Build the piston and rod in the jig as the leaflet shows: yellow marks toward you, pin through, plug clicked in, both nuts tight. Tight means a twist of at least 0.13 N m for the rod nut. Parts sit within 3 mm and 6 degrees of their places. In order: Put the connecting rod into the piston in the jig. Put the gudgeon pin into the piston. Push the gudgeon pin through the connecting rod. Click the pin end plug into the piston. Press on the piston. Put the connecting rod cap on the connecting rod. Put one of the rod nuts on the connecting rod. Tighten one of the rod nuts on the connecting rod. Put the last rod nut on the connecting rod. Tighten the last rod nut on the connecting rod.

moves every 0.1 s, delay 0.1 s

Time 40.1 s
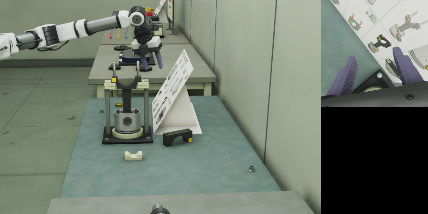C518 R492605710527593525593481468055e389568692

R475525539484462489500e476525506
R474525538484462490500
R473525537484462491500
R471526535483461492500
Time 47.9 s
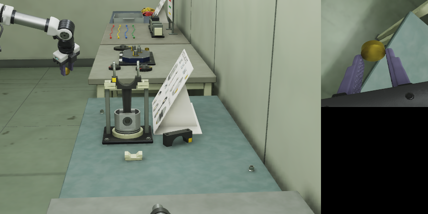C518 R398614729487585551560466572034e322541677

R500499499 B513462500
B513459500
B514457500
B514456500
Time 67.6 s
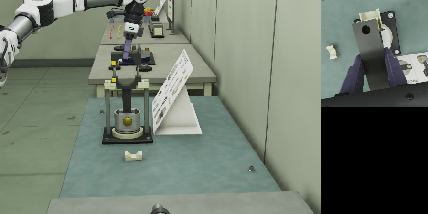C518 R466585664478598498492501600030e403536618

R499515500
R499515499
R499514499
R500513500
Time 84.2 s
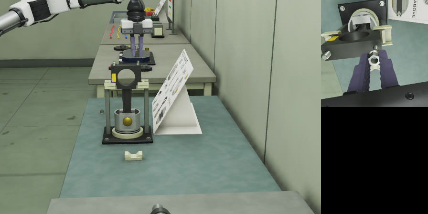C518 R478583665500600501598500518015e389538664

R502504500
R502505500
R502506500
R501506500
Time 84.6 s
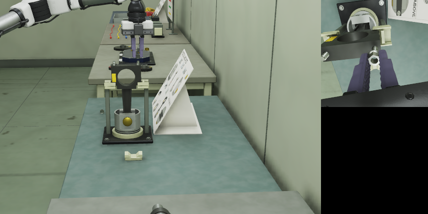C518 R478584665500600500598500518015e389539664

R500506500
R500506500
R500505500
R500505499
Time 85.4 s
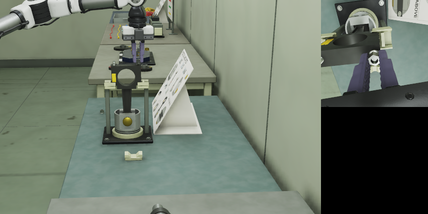C518 R478589665500600500598500518015e389541665

hold
R500502500500523500500
R500502500500546500500
R500502500500556500500
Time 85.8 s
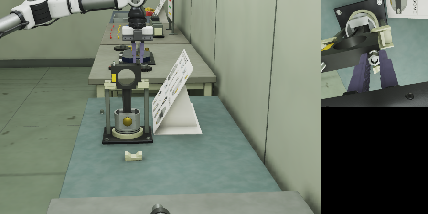C518 R478589665500600500600500498015e389541665

R500502500500557500500
R500502500500558500500
R500502500500558500500
R500502500500558500500
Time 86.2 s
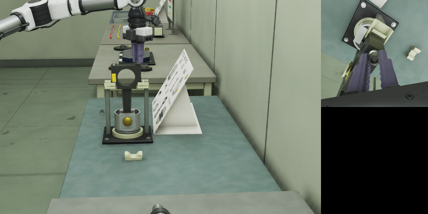C518 R478589665500600500560500420015e390544666

R500502500500558500500
R500502500500558500500
R500502500500557500500
R500502500500557500500
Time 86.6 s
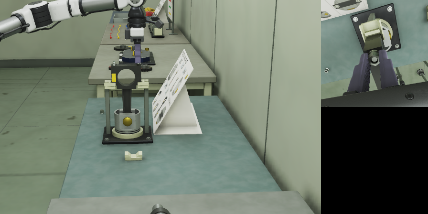C518 R478589665500600500492500400015e390545666

R500502500500558500500
R500502500500558500500
R500502500500558500500
R500502500500558500500
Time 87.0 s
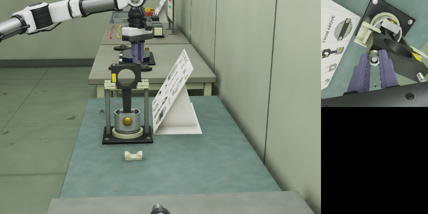C518 R478589665500600500422500437015e390546666

R500502500500558500500
R500502500500558500500
R500502500500558500500
R500502500501557500500
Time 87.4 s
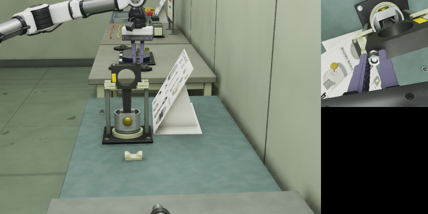C518 R478589665500600500401500514015e390547666

R500502500500557500500
R500502500500558500500
R500502500500555500500
R500502500500535500500
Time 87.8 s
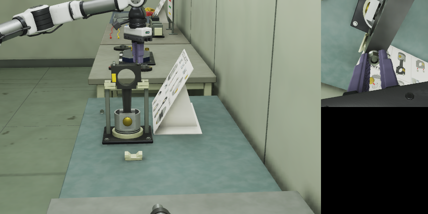C518 R479589665499600500442500582015e391548666

R500502500500514500500
hold
hold
R500502500500500500510
hold
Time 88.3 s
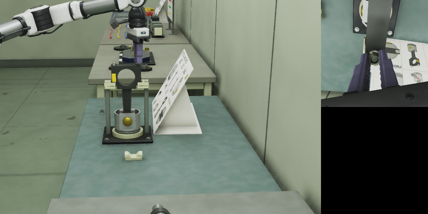C518 R479589665499600500461500592015e391549666

hold
hold
R500500500500496500500
R500500500500476500500e501502500
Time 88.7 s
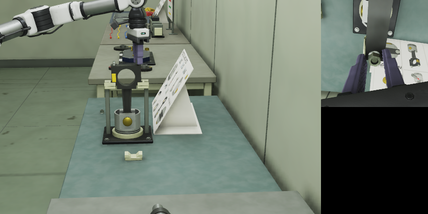C518 R479590665499600500461500592025e391549666

R500500500500454500500
R500500500500442500500
R499499501500439500500
R499499501500439500500
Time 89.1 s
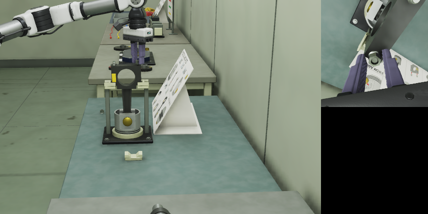C518 R479590665499600500419499559025e391549666

R500500500500439500500
R500500499500439500500
R500499499500439500500
R500499500500439500500
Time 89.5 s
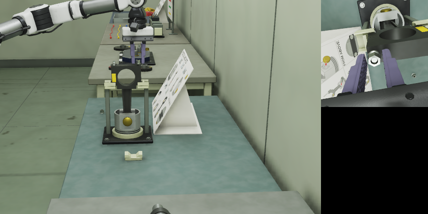C518 R478590665499600500403499475025e390547666

R500500500500439500500
R500500500500439500500e500500500
R500499500500439500500
R500500500500439500500
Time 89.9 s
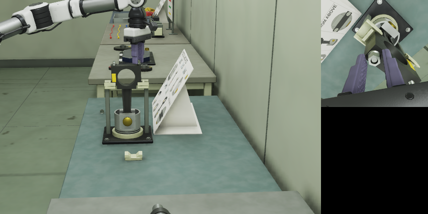C518 R478589665499600500467500406025e390546666

R500500500500439500500
R500500500500439500500
R500499500500439500500
R500499500500439500500
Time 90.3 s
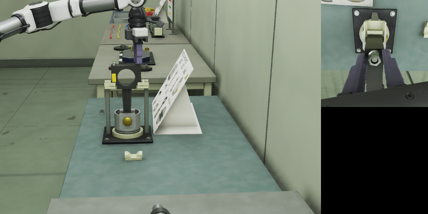C518 R478589665499600500541500409025e390545666

R500499500500439500500
R500500500501440500500
R500500500500440500500
R501500499500439500500
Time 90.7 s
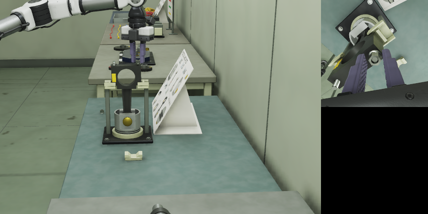C518 R478589665499600500596501473025e390543665

R500500500500439500500
R500500500500439500500
R500499500500443500475e500496499
R500499500500463500500
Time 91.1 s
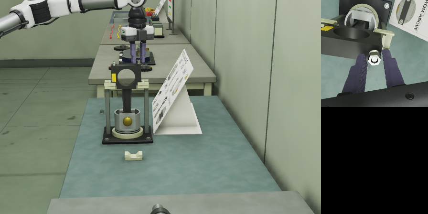C518 R478589665500600500583500556025e389540665

R500500500500485500500
hold
hold
hold
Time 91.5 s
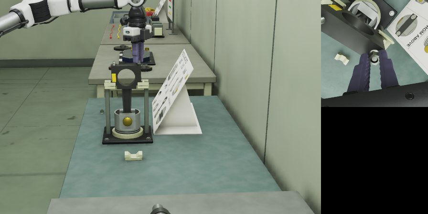C518 R478589665500600500560500580015e389539665

R500500500500504500500
R500501500500525500500
R500501500500547500500
R500501500500558500500
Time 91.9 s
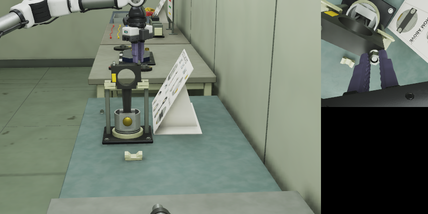C518 R478589665500600500577500564015e389540665

R500501500500560500500
R500501500500561500500
R500501500500561500500
R500501500500561500500
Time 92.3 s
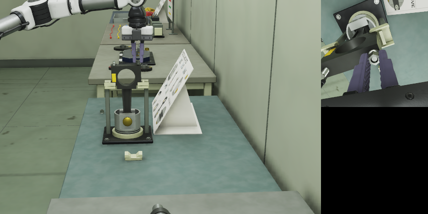C518 R478589665500600500596500473015e390543665

R500501500500561500500
R500501500500561500500
R500501500500561500500
R500501500500561500500
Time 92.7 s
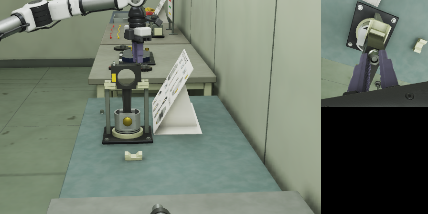C518 R478589665499600500551500414015e390544666

R500501500500561500500
R500501500500561500500
R500501500500561500500
R500501500500561500500
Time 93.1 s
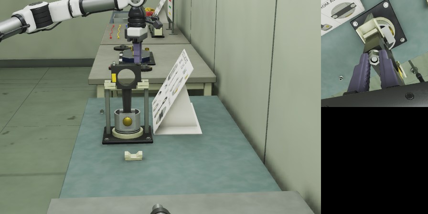C518 R478589665499600500467500406015e390546666

R500501500500561500500
R500501500500561500500
R500501500500561500500
R500501500500561500500
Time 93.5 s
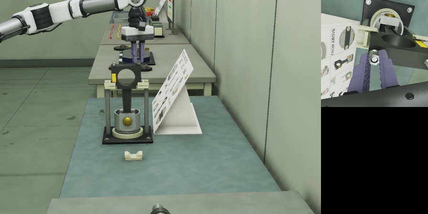C518 R478589665499600500407499465015e390547666

R500501500500561500500
R500501500500561500500
R500501500500561500500
R500501500500562500500
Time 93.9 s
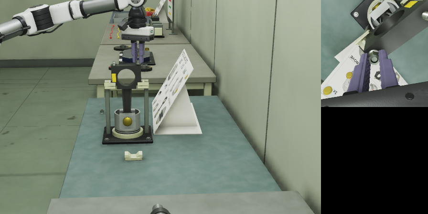C518 R479589665499600500413499549015e391548666

R500501500500558500500
R500501500500537500500
R499501500500514500500
hold
